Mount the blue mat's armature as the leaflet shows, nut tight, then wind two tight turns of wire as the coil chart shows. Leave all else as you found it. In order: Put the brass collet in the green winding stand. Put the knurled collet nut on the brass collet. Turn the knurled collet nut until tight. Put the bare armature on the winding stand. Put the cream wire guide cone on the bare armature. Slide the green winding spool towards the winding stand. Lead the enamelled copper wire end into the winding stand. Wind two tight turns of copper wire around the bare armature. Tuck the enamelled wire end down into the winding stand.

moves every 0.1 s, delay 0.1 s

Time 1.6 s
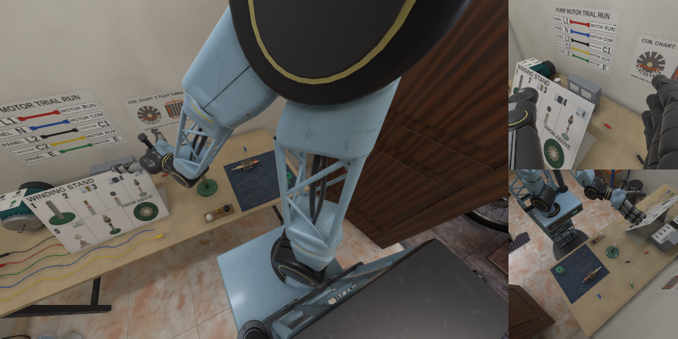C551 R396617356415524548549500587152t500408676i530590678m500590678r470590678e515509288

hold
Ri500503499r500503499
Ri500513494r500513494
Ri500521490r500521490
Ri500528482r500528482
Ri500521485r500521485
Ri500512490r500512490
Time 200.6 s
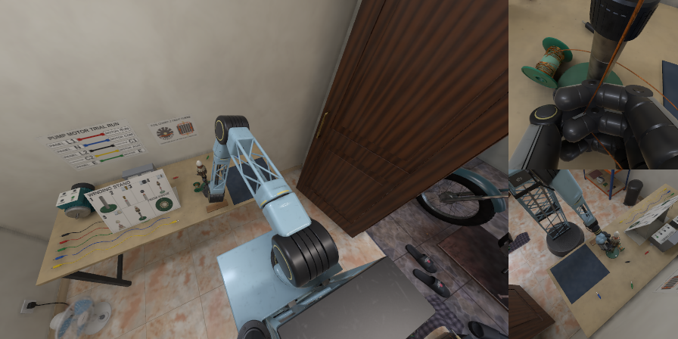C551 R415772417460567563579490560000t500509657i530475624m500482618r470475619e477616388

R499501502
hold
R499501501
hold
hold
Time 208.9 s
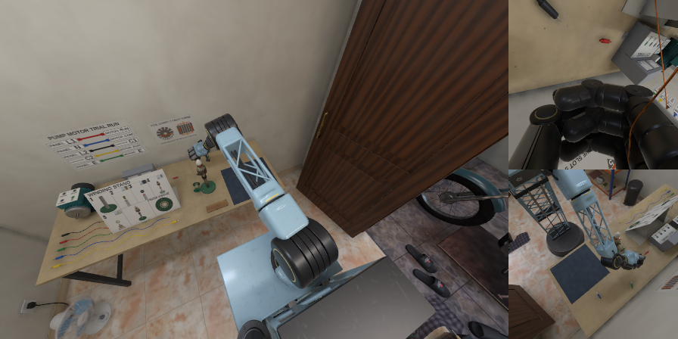C552 R381737461423564500455446428000t500509657i530475623m500482618r470475619e468615383

R493492496521479499500
R493492495521479499500
R492492493521479499500
R493492491521479500500
R494493490521478499500
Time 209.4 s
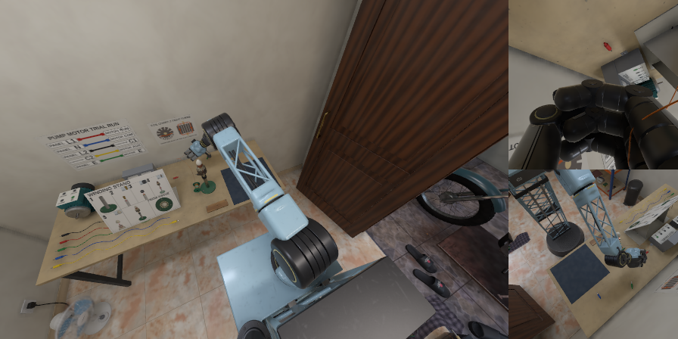C552 R378732458425566496490481402000t500509657i530475623m500482618r470475619e466612381

R494494489521478499500
R494494489520479499500
R496495488520479499500
R497496487521479499500e499488497
R497497486521479500500e499488497
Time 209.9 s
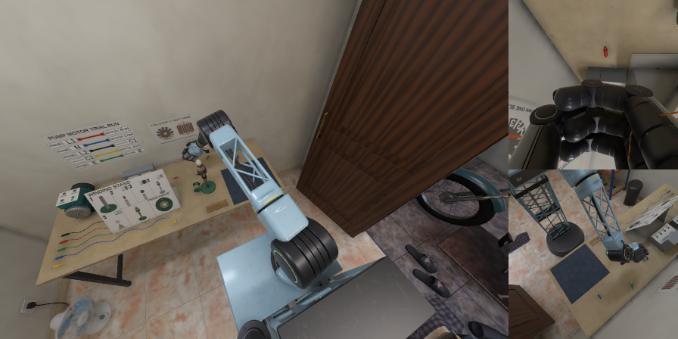C551 R375730452428569493529520406000t500509657i530475623m500482618r470475619e464607378

R498497487519480499500e497489495
R497499493512487499500
R497499500
hold
R500499502
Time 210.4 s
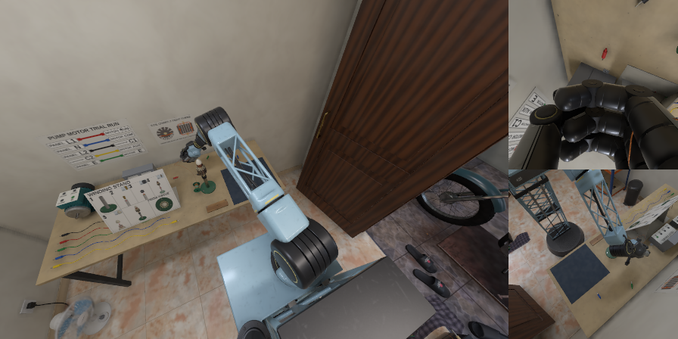C552 R374729449430571492546537419000t500509657i530475624m500482618r470475619e463604377

hold
hold
hold
hold
R497500500502499501500
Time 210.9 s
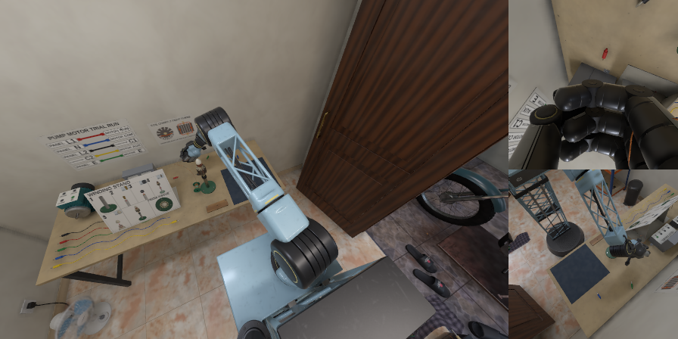C551 R374729449430571492545537419000t500509657i530475624m500482618r470475619e463604377

R495500501503499502500
R503496508501504502500
R513492516497509502500
R521488520495512502500
R524487519494513501500
